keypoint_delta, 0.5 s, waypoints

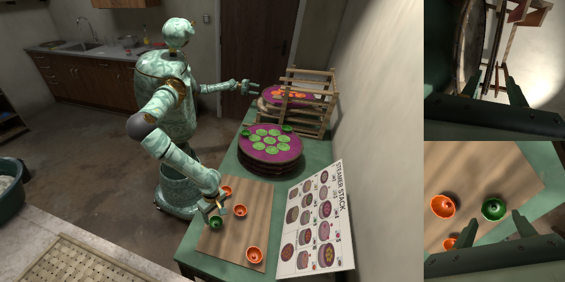R -18 760 462, 5 100 -3, -75 2 -66, 70. L 315 646 1408, 88 0 -48, 0 -100 -1, 50. Base. Camera 837, -2 62 78, 100 4 0

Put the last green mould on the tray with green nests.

R505512500494502494501499500 L505501500498498496499498496 B500500500
